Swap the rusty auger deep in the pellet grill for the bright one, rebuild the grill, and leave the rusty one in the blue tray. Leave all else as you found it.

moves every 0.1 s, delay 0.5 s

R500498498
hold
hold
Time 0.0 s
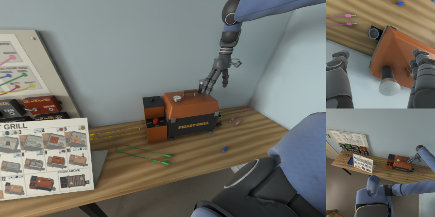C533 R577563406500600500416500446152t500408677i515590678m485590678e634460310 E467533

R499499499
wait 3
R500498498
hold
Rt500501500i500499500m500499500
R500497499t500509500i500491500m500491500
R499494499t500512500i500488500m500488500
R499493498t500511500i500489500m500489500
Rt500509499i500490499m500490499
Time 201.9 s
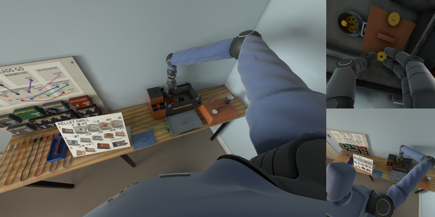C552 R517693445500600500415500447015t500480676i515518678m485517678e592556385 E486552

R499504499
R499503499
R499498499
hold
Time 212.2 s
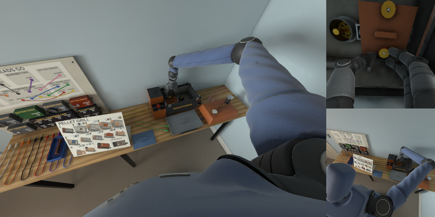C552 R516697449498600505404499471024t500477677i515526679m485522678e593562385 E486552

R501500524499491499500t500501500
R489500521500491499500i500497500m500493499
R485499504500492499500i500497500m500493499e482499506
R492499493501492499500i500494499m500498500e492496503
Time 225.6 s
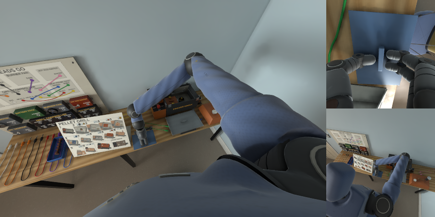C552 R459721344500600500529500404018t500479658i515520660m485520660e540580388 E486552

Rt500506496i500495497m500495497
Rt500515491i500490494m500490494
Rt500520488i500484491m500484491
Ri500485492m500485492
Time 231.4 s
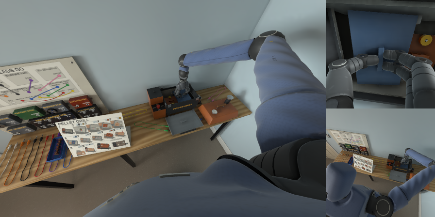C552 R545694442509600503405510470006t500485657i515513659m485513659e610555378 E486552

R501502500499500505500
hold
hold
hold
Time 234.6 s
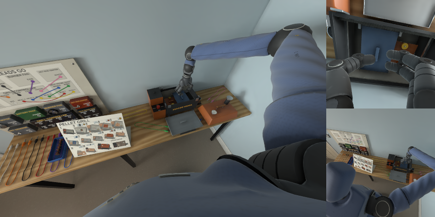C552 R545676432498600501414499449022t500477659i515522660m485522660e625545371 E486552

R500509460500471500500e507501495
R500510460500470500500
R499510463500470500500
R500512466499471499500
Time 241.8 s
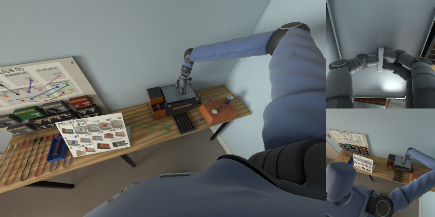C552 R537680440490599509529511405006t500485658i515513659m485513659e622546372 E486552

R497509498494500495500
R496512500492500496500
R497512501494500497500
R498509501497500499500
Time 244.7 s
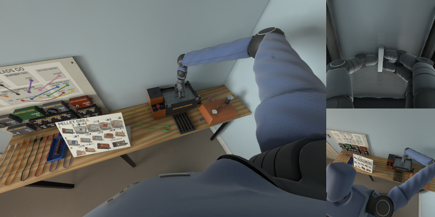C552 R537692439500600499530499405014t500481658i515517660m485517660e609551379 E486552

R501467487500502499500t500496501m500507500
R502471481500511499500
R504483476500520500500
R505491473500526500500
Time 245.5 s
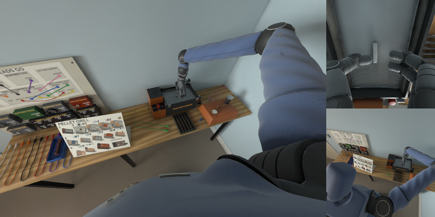C552 R537682434501600500523499403037t500469659i515528660m485529660e614547377 E486552

R506495462499529500500
R506496463499529500500
R506498463499529500500
R506498465500529500500
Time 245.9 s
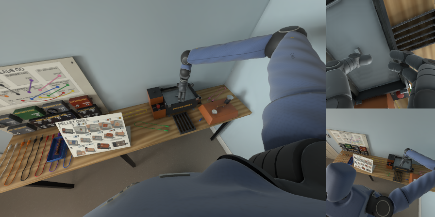C552 R540680420501600500476500403037t500469659i515529660m485529660e626548370 E486552

R506499466500529500500e515505489
R505505470499529500500e512505491
R503514474499527500500
R502530477500518500500
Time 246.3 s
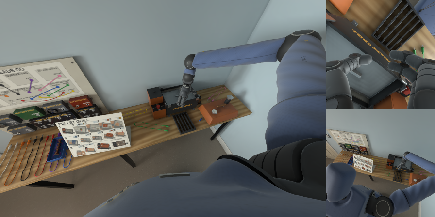C552 R542678404500600500436500423037t500469659i515529660m485529660e634551365 E486552

R502543481500509500500
R502549488e495527501
R500546494500501500500e493523503
R499537496e494520502
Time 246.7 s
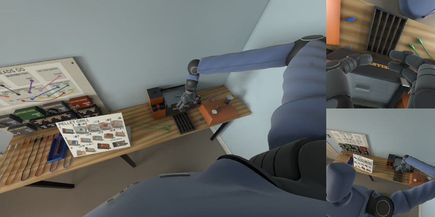C552 R545680391500600500409500458037t500469659i515529660m485529660e639554361 E486552

R499526498e497516500
R500512499e500507499
hold
hold
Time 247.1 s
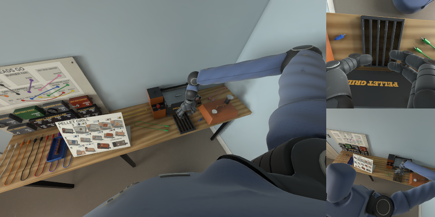C552 R546700384501600499405500470037t500469659i515529660m485529660e637565362 E486552

hold
R499501499
R498511499
R497521499
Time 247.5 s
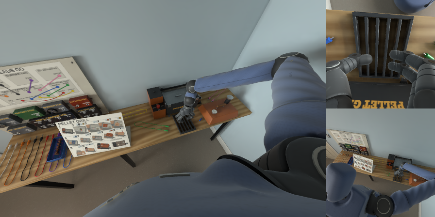C552 R546710383501600499404500471037t500469659i515529660m485529660e636568362 E486552

R498522499
R499516499
R500507499
hold
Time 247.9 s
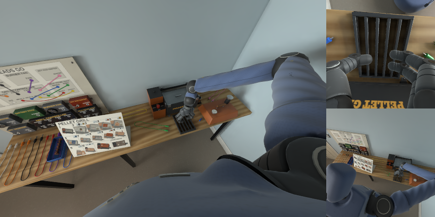C552 R546710384500600500404500470037t500469659i515529660m485529660e636568362 E486552

R500502498t500503500i500499500m500499500
Rt500506498i500497499m500497499
Rt500509497i500494498m500494498
Rt500509497i500494498m500494498
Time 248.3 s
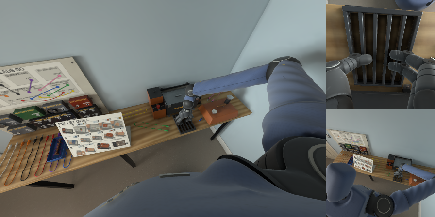C552 R546718384501600500405500470036t500470658i515529659m485528659e634574363 E486552

R498500498500499501500t500513496i500491497m500490497
Rt500518492i500486495m500486494
Rt500518491i500486494m500485494
R499501499t500519490i500484493m500483493
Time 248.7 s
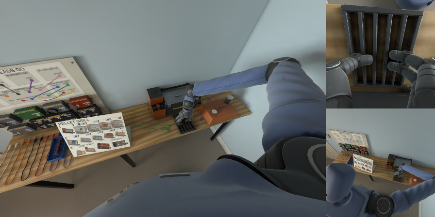C552 R546719384500600500404500470032t500473657i515528659m485527659e634574363 E486552

hold
Rt500519490
hold
R500498499
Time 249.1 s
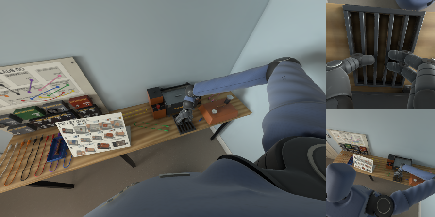C552 R546719384500600500405500470029t500475657i515526659m485526659e634574363 E486552

R500493498
R500485498
R499474499e505487498
R499462499e506480498
R499448499e509474496
R500441499e513472493
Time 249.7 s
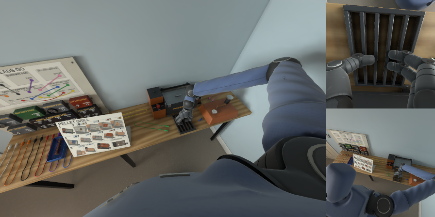C552 R546718383500600500405500470028t500476658i515526660m485526660e634573363 E486552

R500438500e511472493
R501438503e510472493
R503440508500500499500e510472493
R506447520501500500500t500520487
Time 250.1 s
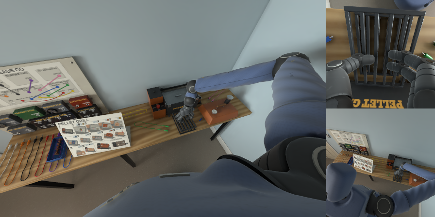C552 R545703383500600500405500470028t500475659i515526660m485526660e638565361 E486552

R511461534502500500500
R513476546503501501500
R510487554503501501500e499493501
R506492558504500501500e491496507
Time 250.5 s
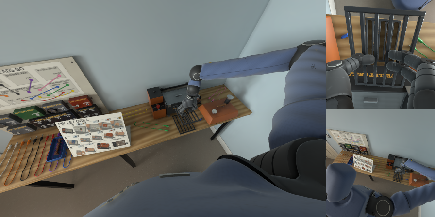C552 R546680385499600500405499470028t500475659i515526660m485526660e642555359 E486552

R502493558e487499511
R500495556503500500500e483501514
R498496557504501501500e481500515
R499503552504501501500e480503515
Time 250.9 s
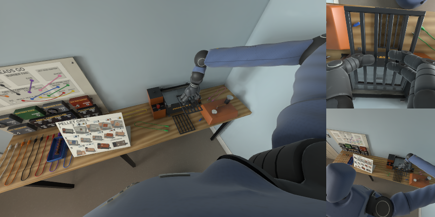C552 R552667405498600504405499470028t500475659i515526660m485526660e644548356 E486552

R499512544503500500500e478508516
R499518530e482510513
R499520514
R499516502
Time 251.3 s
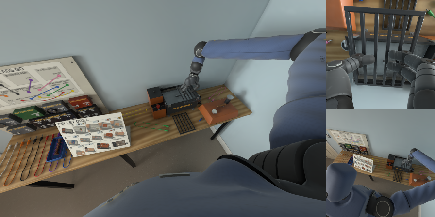C552 R553666427497600507405499470028t500475659i515526660m485526660e639547360 E486552

R499506498
R499498498
hold
hold
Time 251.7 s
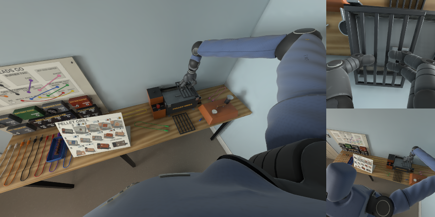C552 R553674445496600509405499470028t500475659i515526660m485526660e630550367 E486552

R499503498501500498500
R501508498502500496500
R503506497
R505501495500501499500
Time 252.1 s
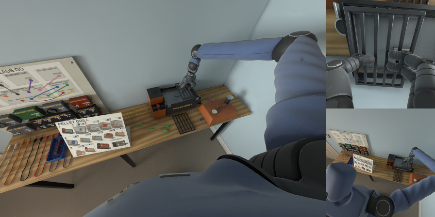C552 R553676445496599510405500470028t500475659i515526660m485526660e630551367 E486552

R504501496496501499500
R500504498492500498500
R498506500493500497500
R497505500496500498500
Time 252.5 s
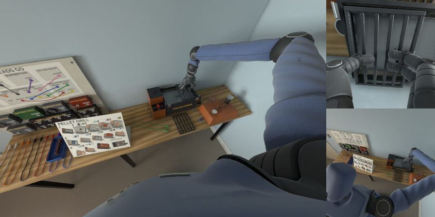C552 R554679445500599511405503470028t500475659i515526660m485526660e629552368 E486552

R498503500498500499500
R499502499
hold
R499498499
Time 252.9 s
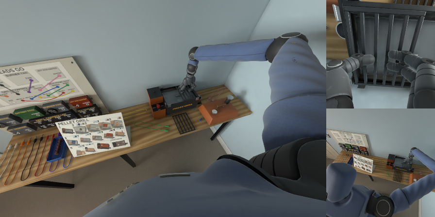C552 R555682444502600504405503470028t500475659i515526660m485526660e625553370 E486552

hold
hold
R499499499t500511494i500492497m500492497
Rt500501500i500499500m500499500
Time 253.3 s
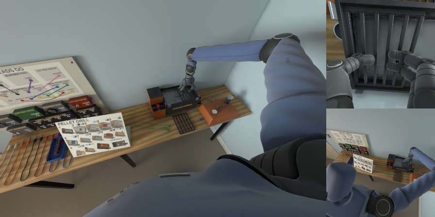C552 R554684445503600501405503470028t500475659i515526660m485526660e621554373 E486552

Rt500498500i500502500m500501500
Rt500497500i500503500m500503500
hold
Ri500501500
R499490495t500497500i500501500m500503500
R499476488m500503500
R500472474m500501500e517486491
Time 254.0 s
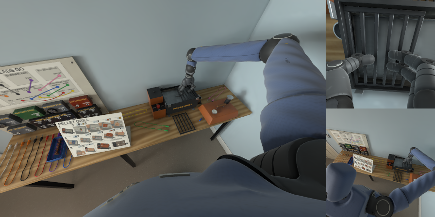C552 R554685445503600501405503470029t500475659i515526660m485526660e621555373 E486552

R500482456m500499500e523491486
R499496444499500501500e527501483
R499504441e526505483
R498509442
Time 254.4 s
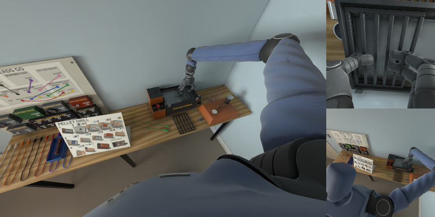C552 R554682443503600501405503470035t500471659i515528660m485529660e623553371 E486552

R495512442499500501500
R492514443
R488516443499500501500e510511492
R486523450e504513497
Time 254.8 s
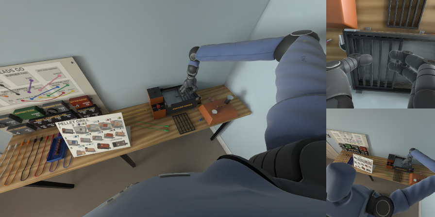C552 R554677425502600502405503470036t500470659i515528660m485529660e635550364 E486552

R486535460499500501500e498520501
R489543473e494526503
R493545484499500501500e493526503
R496539492e494522502
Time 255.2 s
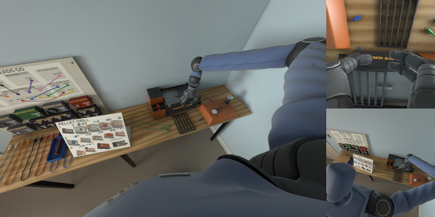C552 R551683400501600502404502471036t500470659i515528660m485529660e641555359 E486552

R498530496e497518500
R499519497e499512499
R499506498e502505498
Re502502498
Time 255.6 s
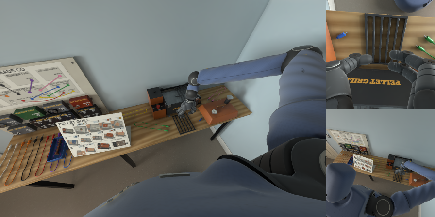C552 R546699385501600501404501471036t500470659i515528660m485529660e638565362 E486552

hold
hold
R498511499
R496523498
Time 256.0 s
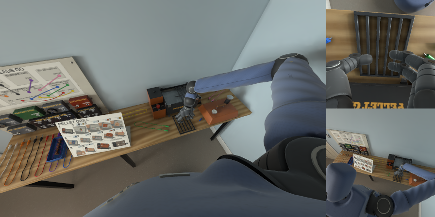C552 R546712383500600500404500471036t500470659i515528660m485529660e636570362 E486552

R497523498e493512503
R499515498
R499507499500501501500
hold
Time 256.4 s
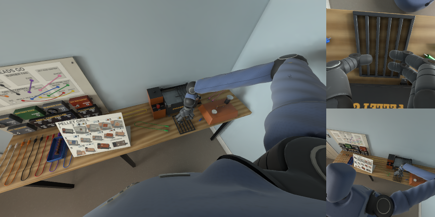C552 R546712383500600500404500471036t500470659i515528660m485529660e635571362 E486552

Rt500501500i500499500m500499500
Rt500506499i500495499m500495499
Rt500511496i500491497m500491497
Rt500511497i500491497m500491497
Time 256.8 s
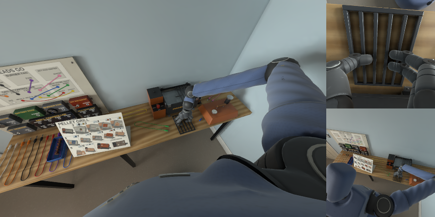C552 R545721383500600500404500471035t500471658i515528660m485528660e633575363 E486552

R499501498t500515494i500489495m500488495
Rt500518492i500486494m500486494
Rt500520491i500484493m500484493
Rm500483493
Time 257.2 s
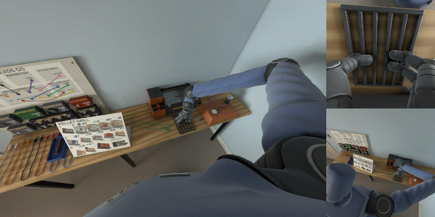C552 R545721383500600500404500471031t500473657i515526659m485526659e633575363 E486552

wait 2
R499496498500500500500
R499489498
R499479498
R499468499t500520488i500483492
R499453499e512477495
R499443498e512471495
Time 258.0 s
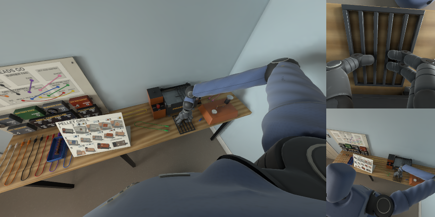C552 R545721384500600500404500471028t500474657i515525659m485525660e633575363 E486552

R499438500e510470495
R499438501e509470495
R496439506e506471497
R492441514e501473501
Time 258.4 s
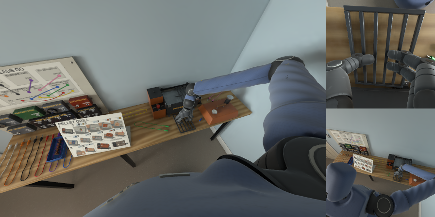C552 R545711383500600500404500471028t500474659i515524660m485525660e637568361 E486552

R486449526501500500500e492476506
R479460537503500500500e485480512
R474474545503500500500
R471483549503500501500
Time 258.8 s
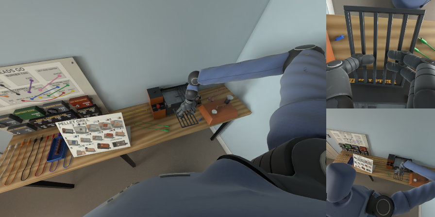C552 R545685384499600500404499471028t500474659i515524660m485524660e641555359 E486552

R471487551503500501500t500521486i500484492e472495519
R473488550504500501500e471494518
R472491550505500501500e469498518
R474499546505500501500e472504516
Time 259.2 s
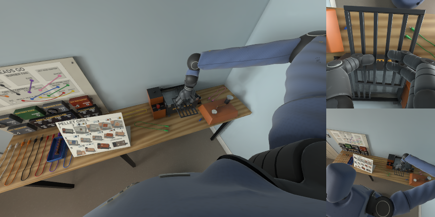C552 R538666397498600503404499471028t500474659i515524660m485524660e634547365 E486552

R479515536e474511514
R486530523e479518511
R494532510e490521507
R498524502e495516503
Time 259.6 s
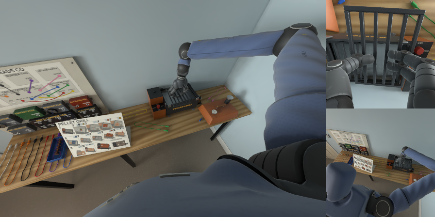C552 R526662420497600507404499471028t500474659i515524660m485524660e621545373 E486552

R500513498
hold
hold
hold
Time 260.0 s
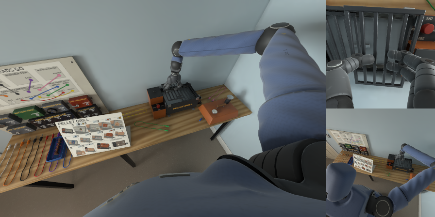C552 R519671434497599510404499471028t500474659i515524660m485524660e611550378 E486552

R500502499501500498500
R500506499501500495500
R498505495
R495501492500500498500t500521485i500485493m500485493
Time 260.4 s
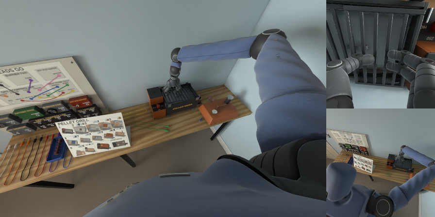C552 R518677434496599511404500471028t500474659i515524660m485524660e611552378 E486552

R497502494496500498500
R499504498492500497500
R498506500493500498500
R498506501496500498500
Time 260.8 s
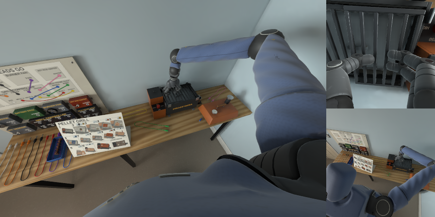C552 R519679435500599511404504471028t500474659i515524660m485524660e607553380 E486552

R499504501498500499500
R499503500
hold
hold
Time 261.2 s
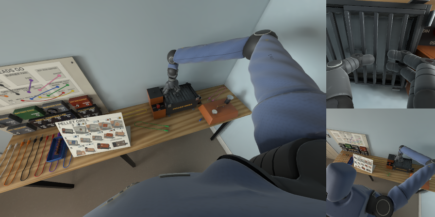C552 R518682433503600504405504471028t500474659i515524660m485524660e602555382 E486552

hold
R499500499t500511493i500492497m500492497
Rt500501500i500499500m500499500
Rt500498500i500501500m500502500
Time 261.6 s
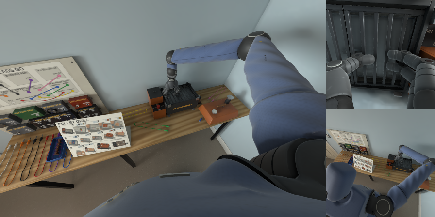C552 R518684434504600501405504470028t500475659i515525660m485525660e600556382 E486552

Rt500497500i500503500m500503500
Rt500496500i500505500m500505500
hold
Rm500504501
R499499498i500503501m500504501
R502490497i500503501
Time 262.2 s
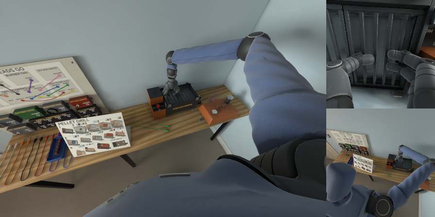C552 R518685434504600501405504470028t500474659i515524660m485524660e600556383 E486552

R509473496i500503501e510484497
R521467495500496500500i500499500m500499500
R535477492500489500500m500498500e527470488
R547490490499482500500t500505499i500495500m500495500e534476484
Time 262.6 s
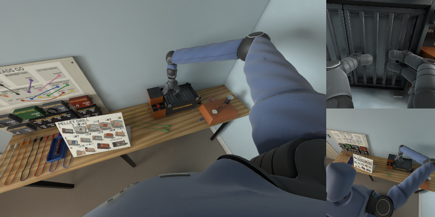C552 R518685434504600501405504470035t500470659i515528660m485528659e600556383 E486552

R552495490498476500500i500495500m500495500e538488481
R556500490498474500500t500505498i500497499m500497499e541494478
R559504489499475500500t500501500i500498500m500498500e542497475
R559503488499476501500t500502498i500496498m500496498
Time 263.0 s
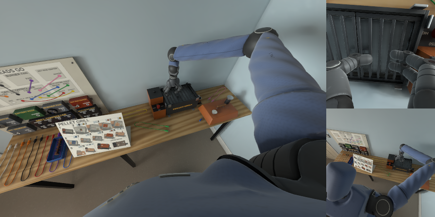C552 R525676433504600502406504466037t500470659i515530660m485530660e609547379 E486552

R561502488499476500500t500507497i500492497m500492497
R561502488499476500500t500500499i500498500m500498500
R561503489499476500500t500498502i500502502m500502502e536500470
R560503489499476500500m500504502e533500470
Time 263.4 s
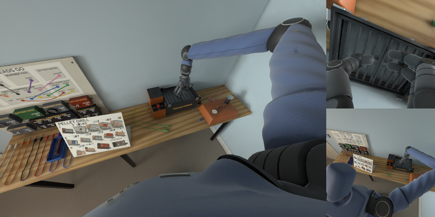C552 R545674429503600501421503439029t500474658i515525660m485525660e623542372 E486552

R559503489500476500500i500503501e537512465
R561503488500476500500
R562504488500476500500
R557505488500475501500
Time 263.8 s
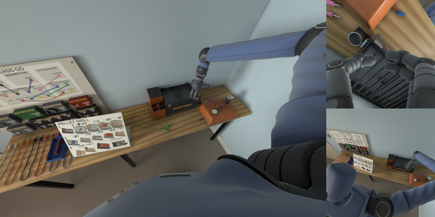C552 R576676424501600500453501412020t500478656i515520658m485520658e646541354 E486552

R552505490500473501500
R546507491500476500500e517512477
R541511492500483499500
R533516493500491499500
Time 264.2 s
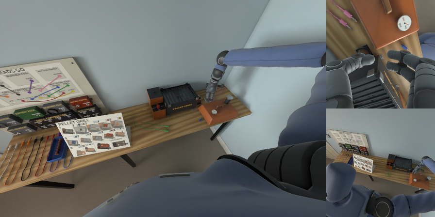C552 R600679420501600500483500401027t500475659i515524660m485524660e658545342 E486552

R521519496500497500500
R510515497500499500500
R503506498
hold
